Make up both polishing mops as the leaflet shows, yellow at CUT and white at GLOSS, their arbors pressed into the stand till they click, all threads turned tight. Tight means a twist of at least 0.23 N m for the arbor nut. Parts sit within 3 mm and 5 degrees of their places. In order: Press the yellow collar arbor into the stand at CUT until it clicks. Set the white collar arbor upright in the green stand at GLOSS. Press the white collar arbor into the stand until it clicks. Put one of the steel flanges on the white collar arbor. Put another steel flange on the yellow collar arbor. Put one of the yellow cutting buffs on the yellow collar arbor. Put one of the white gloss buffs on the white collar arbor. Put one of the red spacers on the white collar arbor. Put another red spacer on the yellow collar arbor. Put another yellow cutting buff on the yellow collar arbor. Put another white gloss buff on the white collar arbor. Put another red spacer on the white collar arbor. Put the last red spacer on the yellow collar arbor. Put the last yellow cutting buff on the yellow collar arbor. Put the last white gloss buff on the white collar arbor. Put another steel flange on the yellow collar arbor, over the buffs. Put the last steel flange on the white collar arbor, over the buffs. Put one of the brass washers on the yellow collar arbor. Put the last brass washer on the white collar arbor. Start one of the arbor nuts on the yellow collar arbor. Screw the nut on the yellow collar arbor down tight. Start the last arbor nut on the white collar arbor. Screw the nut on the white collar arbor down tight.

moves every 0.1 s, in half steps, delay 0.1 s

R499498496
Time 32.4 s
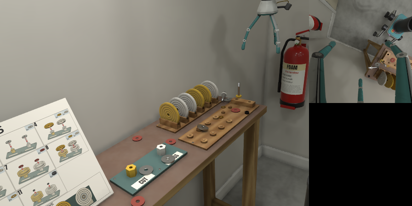C523 R622571557500600500424500435175t500404700i583548700m417548700e706509523

Rt500506500i495497500m505497500
R497498495t500512500i490494500m510494500
R494498493t500512500i490494500m510494500
Rt500511500i491495500m509495500
R497498495t500511500i490495500m510495500
Rt500511500i491495500m509495500
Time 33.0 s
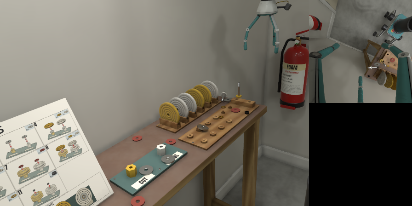C523 R622571557500600500424500435151t500418700i571541700m429541700e706510523

Rt500511500i491495500m509495500
Rt500511500i491494500m509494500
Rt500511500i491494500m509494500
Rt500511500i490494500m510494500
R499496496t500511500i490495500m510495500
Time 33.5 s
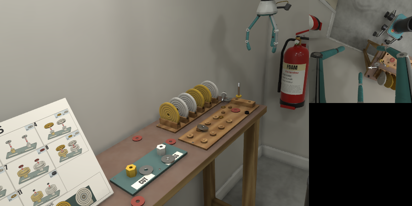C523 R622572557500600500424500435116t500437700i556532700m444532700e706510523

R501494494t500511500i490495500m510495500
Rt500512500i490494500m510494500
Rt500512500i490494500m510494500
R499496496t500512500i490494500m510494500
Rt500512500i490494500m510494500
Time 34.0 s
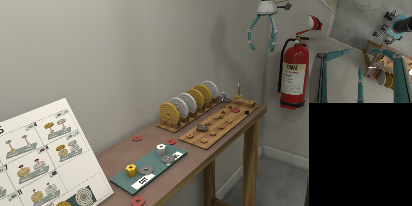C523 R622571556500600500424500435079t500456700i540523700m460523700e706510523

Rt500512500i489494500m511494500
Rt500513500i489494500m511494500
Rt500513500i489494500m511494500 B500502500
Rt500506500i489493500m511493500 B499510500
Rt500506500i495497500m505497500 B499523500
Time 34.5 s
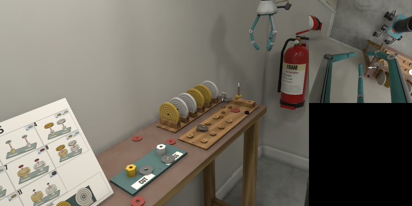C523 R622571557500600500424500435040t500477700i524514700m476514700e706510523

Ri495497500m505497500 B498539500
Rt500507498i493496498m507496498 B498552500
Rt500501500i498499500m502499500 B497560500
Rt500499500 B497563500
B496562501
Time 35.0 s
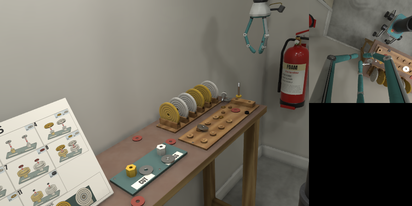C523 R607571543500600500424500435018t500485699i513508699m487508699e690510510

B497557501
B497548500
B498536500
B499522500
hold
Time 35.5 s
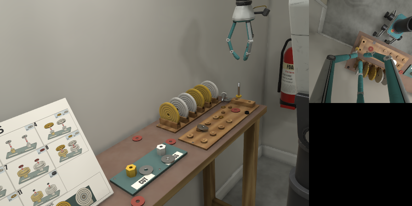C523 R584570521501600500424501435023t500482699i516509700m484509700e670509488

hold
hold
hold
hold
hold
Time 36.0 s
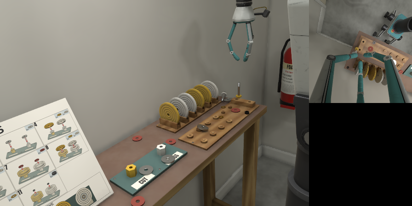C523 R587572523500600499424499435023t500482699i516509700m484509700e670509488

hold
hold
hold
hold
R501518506 B500500500
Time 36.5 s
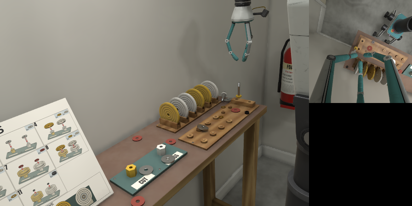C523 R584571522500600500424500435023t500482699i516509700m484509700e669510488

R502538516
R500566529
R500582537
R502584536
R503572532
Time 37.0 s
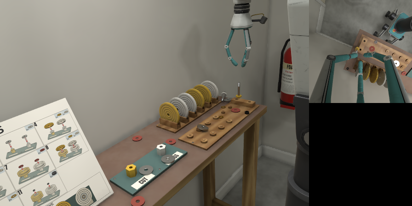C523 R585579526500600499424500435023t500482699i516509700m484509700e668512488

R502546520
R502524508
hold
hold
hold
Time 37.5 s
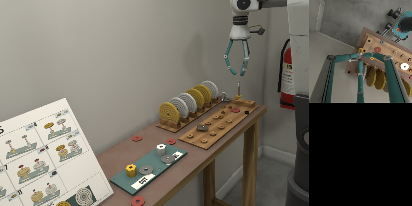C523 R585590530500600500424500435023t500482699i516509700m484509700e667516488

R499512496
R499530496
R499550494
R499562494
R499564494
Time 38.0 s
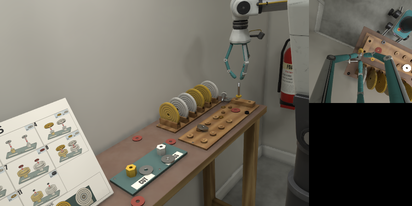C523 R585596530500600500424500435023t500482699i516509700m484509700e666518488

R499562496
R499552496
R500540498
R501524496
R499510496
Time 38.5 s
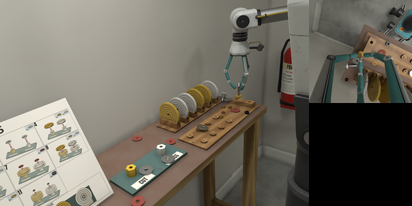C523 R585606530500600500424500435023t500482699i516509700m484509700e666521488

hold
hold
hold
R499508496
R499516496
R501522496
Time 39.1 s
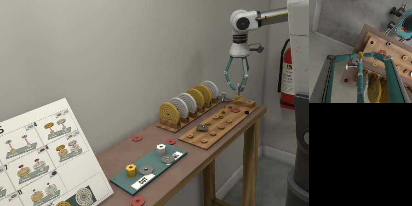C523 R585608530500600500424500435023t500482699i516509700m484509700e665522487

R500522498
R500516498
R500512498t500503500i497498500m503498500
Rt500505500i495497500m505497500
R501504496t500505500
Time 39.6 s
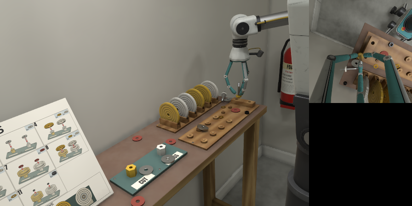C523 R585612530500600500424500435020t500484699i514508700m486508700e665523487

Rt500505500i495497500m505497500
Rt500505500i495497500m505497500
Rt500505500i495497500m505497500
R500496498t500501500i498499499m502499499
Rt500505497i492496496m508496496
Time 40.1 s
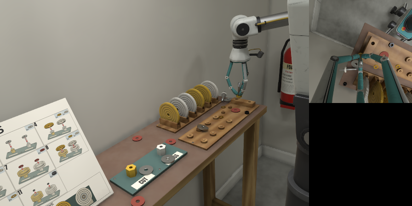C523 R585612530500600500424500435007t500490700i509505700m491505701e665523487

Rt500510496i487492494m514492494
R500492498t500512495i484491493m517491493
R499484496
R499472496
R499462496m515490493
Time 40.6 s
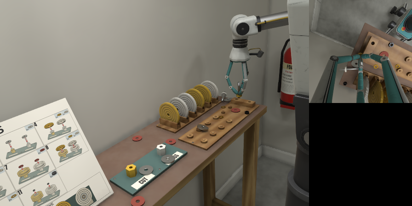C523 R585611530500600500424500435005t500492698i508504699m492505699e665523487

R500456498
R500454498
R499466496
hold
hold
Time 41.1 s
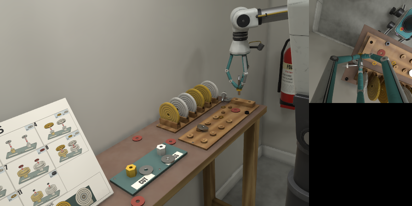C523 R585604530500600500424500435005t500492698i508504699m492504699e666521487

hold
R500496498
hold
R494488491502494500500
R483472479502484500500
R459458456500470500500
R433452429500456500500
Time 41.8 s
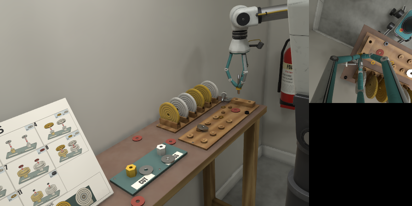C523 R584602528500600500427501432005t500492698i508504699m492504699e666520488

R411456405500446500500e457512520
R398464392500442500500e445526521
R394470387500442500500e432528524
R394476385500444500500e421538522
R392478385500446500500
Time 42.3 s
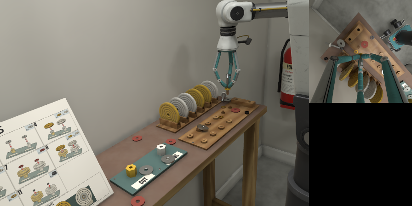C523 R564594508500600500460500409005t500492698i508504699m492504699e654525492

R392480385500446500500
R392482385498446500500
R392484385498448500500
R392486385498448500500
R392488385500448500500e377506511
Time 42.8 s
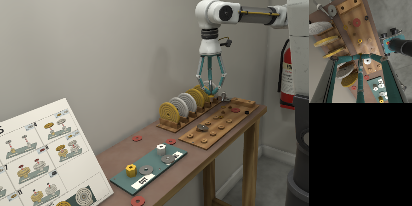C523 R542592486500600500495500400005t500492698i508504699m492504699e631534495

R392490385500448500500e376492512
R392490385500448500500t500510497i484492493m516490493e372470513
R392492385500448500500e367476503
R392492385500448502500
R392496385500448502500
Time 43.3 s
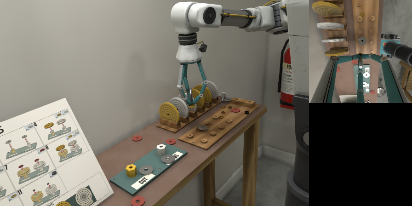C523 R521590463501600500531500405005t500491699i507504699m492504699e604531496

R392496385500448502500
R394498385500448500500
R392498385500446500500
R392502385498446500500
R392504385498446502500
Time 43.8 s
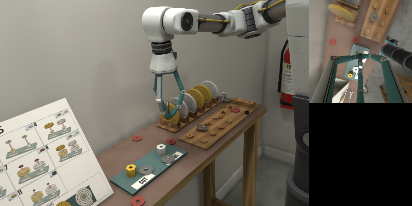C523 R501590444501600500560500420005t500491699i507504699m492504699e581531490

R394506385498444502500
R394508385500444502500
R397520388500440502500
R402534393500438502500
R422542417500446502500
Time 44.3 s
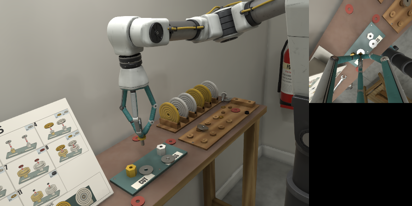C523 R478594419501600500588499453005t500491699i507504699m492504699e553529471

R451542447
R478532476
R496518493500494502500
hold
R502500498
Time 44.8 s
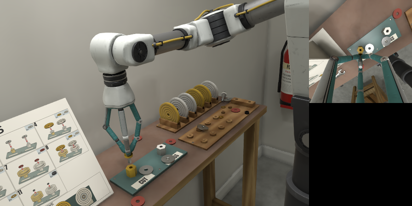C523 R472600413500600500594500467005t500491699i507504699m492504699e548530465

hold
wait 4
Rm517491492
hold
hold
R499508506500516500500
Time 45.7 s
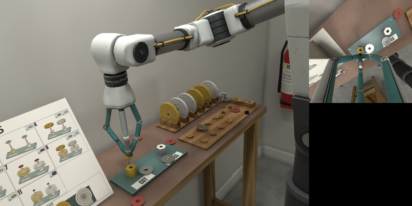C523 R472600413500600500594500467005t500491699i507504699m492504699e548530465

R499516513500534500500
R499524513500548500500
R499524506500552500500
R500520502500554500500
R500514498500550500500
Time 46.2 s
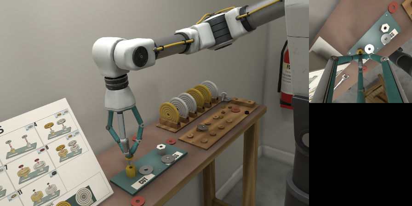C523 R472604415500600500584500445005t500491699i507504699m492504699e549534464

R502510498500538500500
R500506498
R500508498
R500508498
R501506496
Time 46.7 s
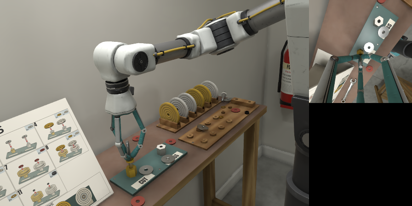C523 R472606415500600500571500429005t500491699i507504699m492504699e550536463

R501504496
hold
hold
hold
R500506498
R500512498
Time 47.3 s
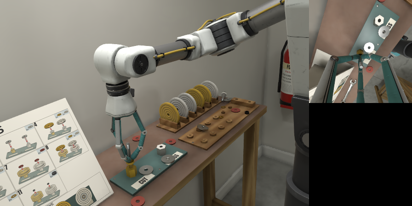C523 R472607415500600500571500429005t500491699i507504699m492504699e550537463

R500518498
R500518498
R502514498
hold
hold
